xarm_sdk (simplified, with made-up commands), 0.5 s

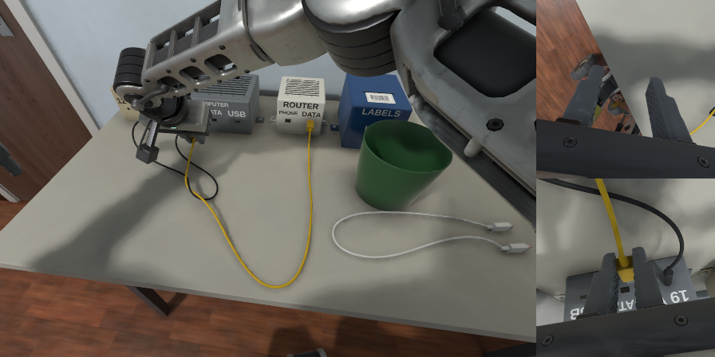R 565 76 852, 49 -13 -86, 26 96 0, 15. L 380 301 963, 0 1 -100, 62 -78 0, 42. Base. Head -9 47. Camera 118 -12 1187, 67 -11 -74, -16 -99 0
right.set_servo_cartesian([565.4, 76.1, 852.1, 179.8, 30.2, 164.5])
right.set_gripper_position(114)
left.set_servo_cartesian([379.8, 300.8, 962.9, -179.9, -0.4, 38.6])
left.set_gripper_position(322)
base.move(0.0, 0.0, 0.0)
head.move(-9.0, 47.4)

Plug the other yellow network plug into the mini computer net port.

right.set_servo_cartesian([586.8, 65.4, 840.3, 180.0, 31.1, 163.7])
right.set_gripper_position(0)
left.set_servo_cartesian([380.0, 300.5, 963.1, -180.0, -0.3, 38.5])
head.move(-9.0, 47.3)
